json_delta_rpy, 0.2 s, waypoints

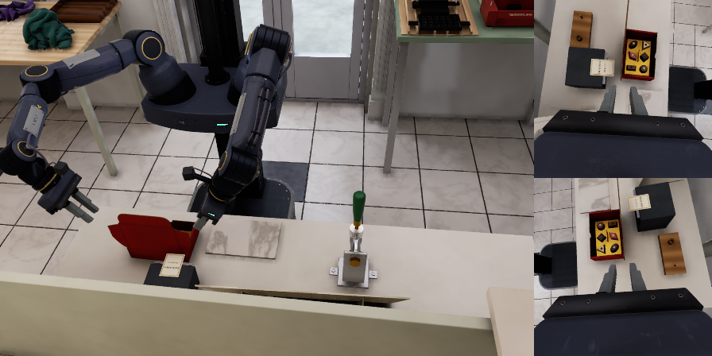R 634 -181 939, 1 57 -82, 100 -2 0, 24. L 635 118 948, 1 -53 -85, -100 -1 0, 24. Base. Camera 1373 472 1835, -70 -17 -69, -16 98 -7

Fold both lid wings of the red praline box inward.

{"right": {"position": {"x": 3.0, "y": 6.8, "z": -11.1}, "rotation": {"roll": -1.3, "pitch": -0.1, "yaw": 1.0}}, "left": {"position": {"x": 3.8, "y": -9.1, "z": -10.9}, "rotation": {"roll": -0.6, "pitch": -0.2, "yaw": -0.5}}}
